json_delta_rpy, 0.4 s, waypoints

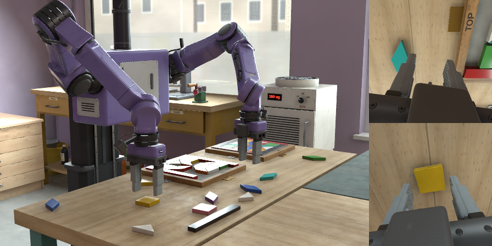R 441 -326 43, 0 0 -100, 100 7 0, 60. L 534 60 61, -1 0 -100, -98 19 1, 46. Base. Camera 1298 -1292 445, -59 79 -17, 80 60 -1

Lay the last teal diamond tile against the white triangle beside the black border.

{"right": {"position": {"x": 0.0, "y": -0.1, "z": -0.1}}, "left": {"position": {"x": 60.1, "y": 16.8, "z": -18.5}, "rotation": {"roll": -0.2, "pitch": -0.5, "yaw": 21.2}}}
